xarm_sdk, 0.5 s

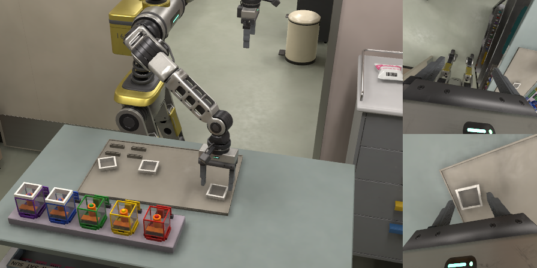R 401 -574 51, -1 -10 -99, -100 5 0, 75. L 400 -53 307, 0 0 -100, 0 -100 0, 110. Base. Camera 676 -1867 1123, -20 80 -56, 97 24 0
right.set_servo_cartesian([401.4, -574.2, 51.3, 179.9, -6.0, -92.6])
right.set_gripper_position(578)
left.set_servo_cartesian([399.5, -52.7, 306.9, -180.0, 0.0, 0.0])
left.set_gripper_position(850)
base.move(0.0, 0.0, 0.0)

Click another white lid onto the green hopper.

right.set_servo_cartesian([402.9, -574.4, 29.8, 179.9, -6.1, -92.6])
left.set_servo_cartesian([399.7, -52.8, 306.7, -180.0, 0.0, 0.0])
